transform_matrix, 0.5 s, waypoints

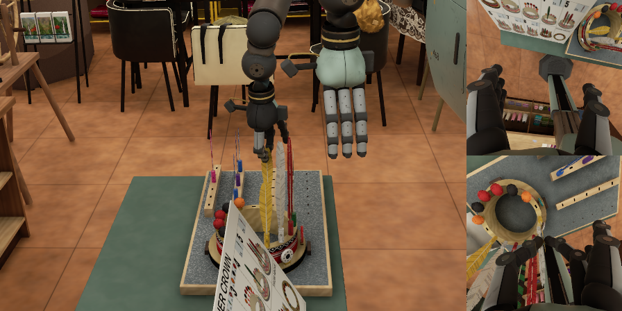R 480 -174 1023, -5 -8 -100, -42 -90 10, 1, tips 0 -11 144, 23 83 144, 0 8 147, -23 79 145. L 387 215 1258, 0 0 -100, 0 -100 0, 126, tips 0 76 145, 23 -74 147, 0 -74 147, -23 -74 147. Base. Camera 589 1218 1727, -2 -89 -45, -100 5 -5
right matrix: 0.907 -0.419 -0.050 0.480 -0.422 -0.903 -0.085 -0.174 -0.010 0.098 -0.995 1.023; gripper: 0.001; thumb: 0.000 -0.011 0.144; index: 0.023 0.083 0.144; middle: 0.000 0.008 0.147; ring: -0.023 0.079 0.145
left matrix: 1.000 0.001 -0.002 0.387 0.001 -1.000 -0.001 0.215 -0.002 0.001 -1.000 1.258; gripper: 0.126; thumb: 0.000 0.076 0.145; index: 0.023 -0.074 0.147; middle: 0.000 -0.074 0.147; ring: -0.023 -0.074 0.147
base: 0.000 0.000 0.000

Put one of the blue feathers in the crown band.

right matrix: 0.907 -0.419 -0.050 0.479 -0.422 -0.903 -0.085 -0.174 -0.010 0.098 -0.995 1.022; gripper: 0.017; thumb: 0.000 -0.019 0.145; index: 0.023 0.101 0.131; middle: 0.000 0.017 0.147; ring: -0.023 0.101 0.130
left matrix: 1.000 0.001 -0.002 0.387 0.001 -1.000 0.000 0.215 -0.002 0.000 -1.000 1.258
